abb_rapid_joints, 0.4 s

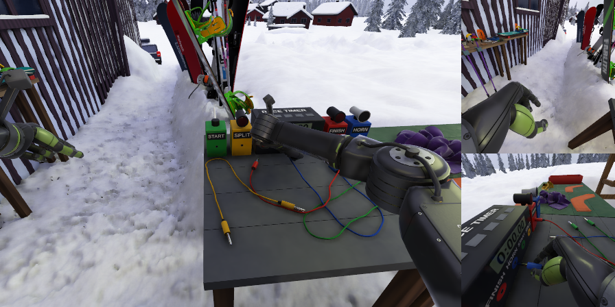R joints 94 20 -100 56 -133 88 -31, 718 -268 832, 62 -5 -78, -10 -99 -1, 2, tips 14 35 125, 16 59 126, 7 45 62, -10 43 55, -22 42 50. L joints 66 56 -36 105 49 -84 90, 588 310 949, 46 -46 -76, -71 -71 0, 17, tips 15 -24 124, 15 -69 126, 6 -43 75, -10 -40 66, -22 -39 60. Torso joints 229. Base. Camera 112 -9 1219, 84 -10 -54, -11 -99 0
T_ROB_R: MoveAbsJ [93.6,19.9,-100.0,56.3,-133.1,87.6,-31.2], vmax, fine, tool0;
T_ROB_R: g_MoveTo 1.8;
T_ROB_R: Set_thumb [14.1,34.9,124.7];
T_ROB_R: Set_index [15.8,58.6,126.4];
T_ROB_R: Set_middle [6.5,44.8,62.4];
T_ROB_R: Set_ring [-10.2,43.3,55.4];
T_ROB_R: Set_little [-22.0,41.8,50.4];
T_ROB_L: MoveAbsJ [65.6,55.6,-36.4,104.8,49.3,-83.6,90.4], vmax, fine, tool0;
T_ROB_L: g_MoveTo 17.4;
T_ROB_L: Set_thumb [14.9,-24.0,124.4];
T_ROB_L: Set_index [15.2,-69.5,125.6];
T_ROB_L: Set_middle [6.2,-43.4,74.6];
T_ROB_L: Set_ring [-9.8,-40.0,66.4];
T_ROB_L: Set_little [-21.6,-39.2,59.9];
Set_torso [228.7];
Set_base [0.0,0.0,0.0];

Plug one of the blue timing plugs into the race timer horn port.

T_ROB_R: MoveAbsJ [93.5,19.0,-100.0,54.6,-133.1,87.0,-31.8], vmax, fine, tool0;
T_ROB_R: g_MoveTo 0.0;
T_ROB_R: Set_thumb [16.3,50.5,119.6];
T_ROB_R: Set_index [18.1,41.3,120.3];
T_ROB_R: Set_middle [6.5,44.8,62.2];
T_ROB_R: Set_ring [-10.3,43.6,55.2];
T_ROB_R: Set_little [-21.6,41.8,50.4];
T_ROB_L: g_MoveTo 17.6;
T_ROB_L: Set_thumb [14.7,-23.9,124.5];
T_ROB_L: Set_index [15.0,-70.0,125.5];
T_ROB_L: Set_middle [6.1,-43.7,73.8];
T_ROB_L: Set_ring [-10.0,-40.0,65.8];
T_ROB_L: Set_little [-21.0,-39.2,59.3];
Set_base [0.2,0.0,0.0];
